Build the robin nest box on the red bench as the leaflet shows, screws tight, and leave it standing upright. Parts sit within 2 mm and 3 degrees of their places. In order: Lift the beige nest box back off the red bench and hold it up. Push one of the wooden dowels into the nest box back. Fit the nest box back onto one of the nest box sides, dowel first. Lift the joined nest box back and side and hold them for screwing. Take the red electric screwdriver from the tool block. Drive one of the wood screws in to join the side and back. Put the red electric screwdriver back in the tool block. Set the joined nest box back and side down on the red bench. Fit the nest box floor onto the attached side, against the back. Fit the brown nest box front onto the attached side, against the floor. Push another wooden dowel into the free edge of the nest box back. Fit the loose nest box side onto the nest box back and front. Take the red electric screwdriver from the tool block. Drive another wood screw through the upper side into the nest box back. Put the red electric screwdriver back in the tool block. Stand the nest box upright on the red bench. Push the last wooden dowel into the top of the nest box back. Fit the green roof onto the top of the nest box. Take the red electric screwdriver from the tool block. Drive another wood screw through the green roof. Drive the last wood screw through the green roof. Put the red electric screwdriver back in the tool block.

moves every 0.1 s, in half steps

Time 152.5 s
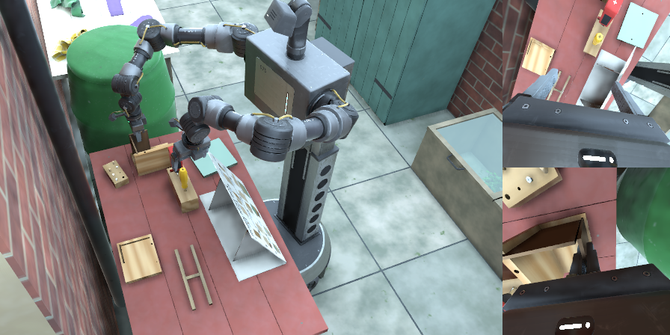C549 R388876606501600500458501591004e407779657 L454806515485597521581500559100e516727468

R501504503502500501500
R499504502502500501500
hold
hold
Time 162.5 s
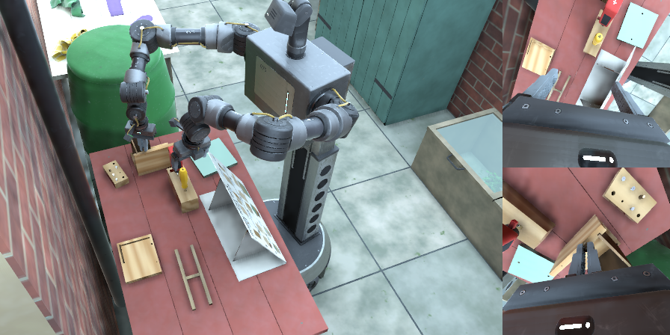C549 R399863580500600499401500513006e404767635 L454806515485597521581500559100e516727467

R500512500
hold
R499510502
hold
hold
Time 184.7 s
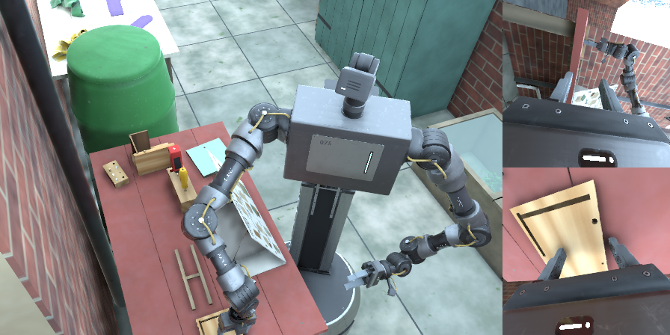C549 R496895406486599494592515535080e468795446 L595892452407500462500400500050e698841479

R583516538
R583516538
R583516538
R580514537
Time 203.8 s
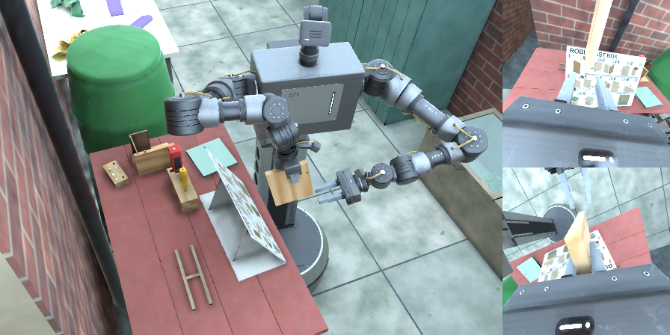C549 R537790486526597505519500402015e456721483 L559817491405527482481500598036e684785521

B500500435
R498498500 B500500432
B500500428
B500500427
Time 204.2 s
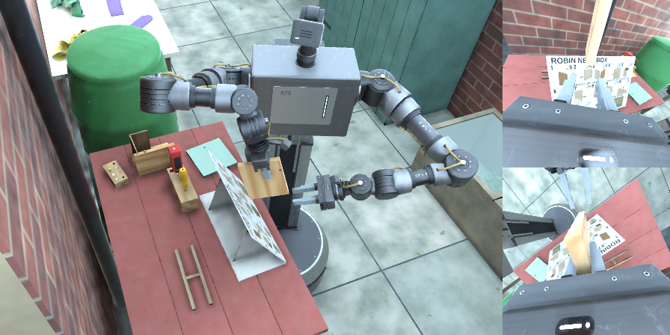C549 R515790491526597500498500400015e436721505 L538817490404526503503500600036e666785495

B500500424
L501500502 B500500422
B500500419
B500500418
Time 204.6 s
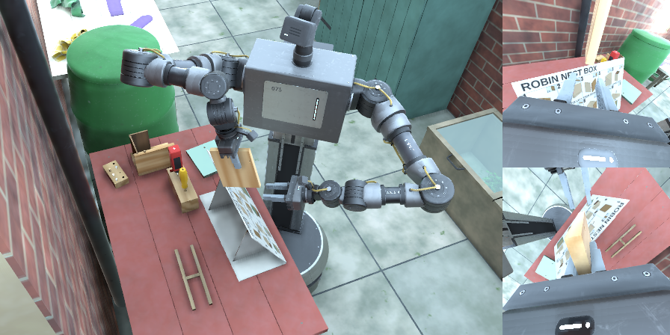C549 R493790501525597493474500403015e419721534 L515817496407526526527500596036e640785469

B500500418
B500500415
B500500415
B500500415
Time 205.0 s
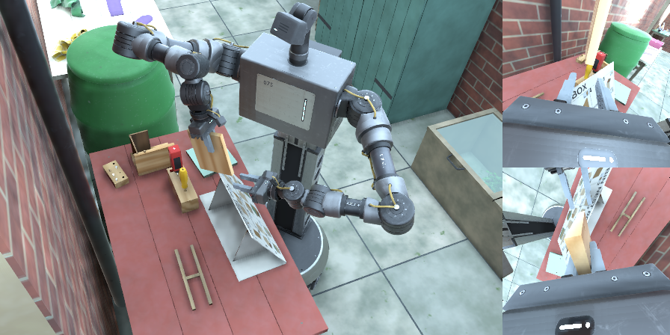C549 R472790518523597487451500413015e409721568 L492817507417527548550500587036e607785450

B500500413
B500500415
B500500415
B500500415
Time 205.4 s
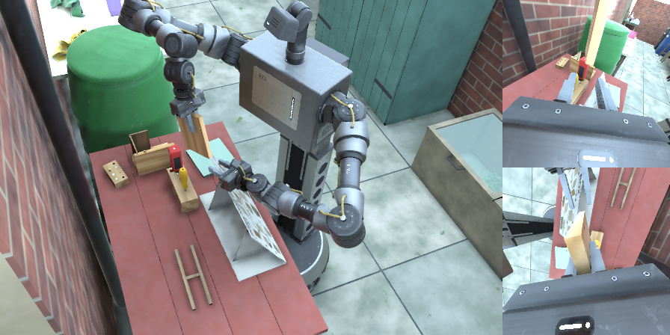C549 R456790541518597482430500429015e408721605 L472817525432527568571500570036e568785439

B500500417
B500500419
B500500419
B500500422
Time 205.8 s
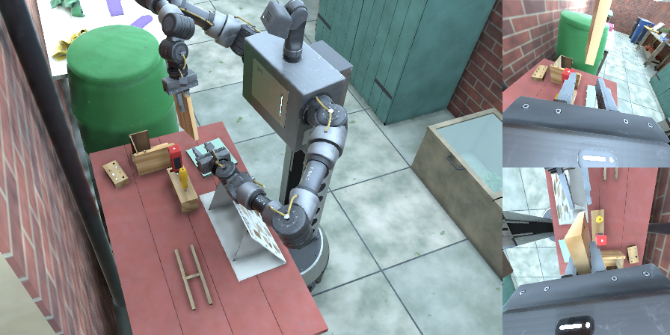C549 R447790565513597478414500449015e417721640 L459817546451527583586500551036e530785439

B500500424
B500500427
B500500429
B500500433
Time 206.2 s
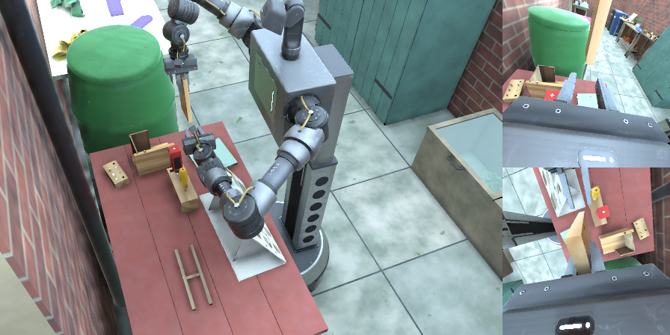C549 R444790589508597475405500469015e431721668 L451817567471527592595500530036e497785447

B500500436
B500500439
B500500444
B500500447
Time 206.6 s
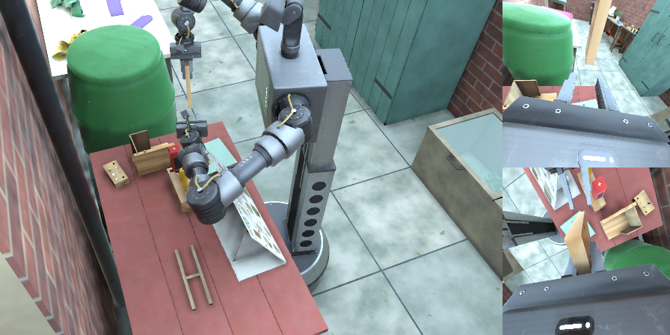C549 R445790608503597474401500488015e448721688 L448817586489527596599500512036e471785459

B500500451
B500500456
B500500460
L501500498 B500500465
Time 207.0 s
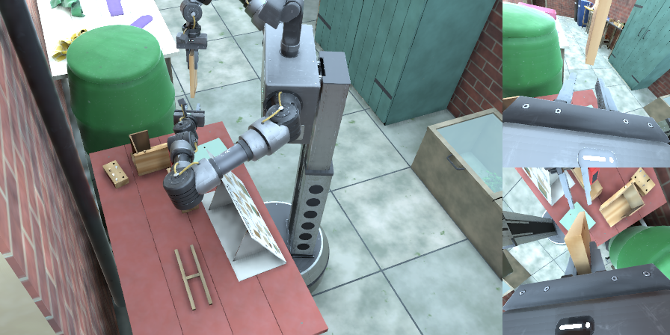C549 R449790622500597474400500502015e463721701 L449817600502527596600500498036e453785471

B500500469
B500500474
R501498497 L499498498 B500500479
B500500485
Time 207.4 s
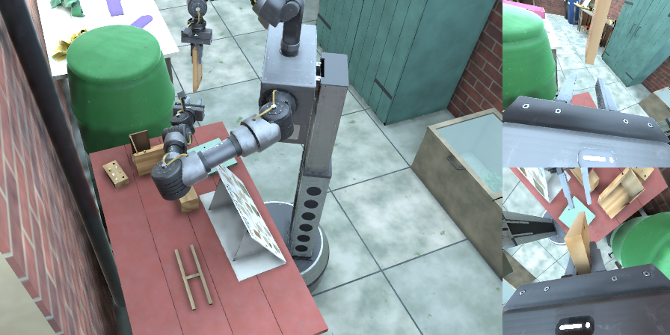C549 R452790630497597474400500510015e472721708 L450817608510527596599500489036e444785479

R499498496 L499500496500498500500 B500500489
B500500494
R499500498
hold
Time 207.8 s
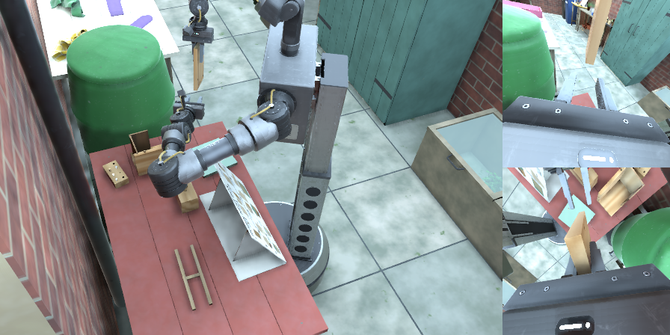C549 R453790632497597474401500512015e475721709 L450817609511527596599500488036e442785481

hold
hold
R490516502499498509500 L488498486497498503533
R478538505500496520500 L471498467495496509500
R461568510499496535500 L449498441494492516500
